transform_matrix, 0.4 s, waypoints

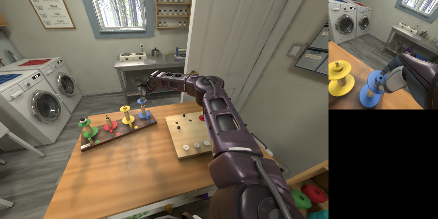R 681 -235 166, 7 34 -94, 98 -21 0, 9, tips 13 24 105, 13 54 106, 5 37 56, -9 35 50, -18 34 45. Base. Head -32 39. Camera 124 -48 551, 65 -41 -64, -53 -85 0
matrix: 0.193 0.978 0.072 0.681 0.919 -0.206 0.337 -0.235 0.344 0.001 -0.939 0.166; gripper: 0.009; thumb: 0.013 0.024 0.105; index: 0.013 0.054 0.106; middle: 0.005 0.037 0.056; ring: -0.009 0.035 0.050; little: -0.018 0.034 0.045
base: 0.000 0.000 0.000
head: -0.562 0.687

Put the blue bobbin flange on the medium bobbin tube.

matrix: 0.193 0.978 0.074 0.682 0.918 -0.207 0.337 -0.235 0.345 0.003 -0.938 0.156; gripper: 0.000; thumb: 0.013 0.031 0.103; index: 0.014 0.046 0.104; ring: -0.008 0.034 0.050; little: -0.017 0.034 0.045
head: -0.560 0.687
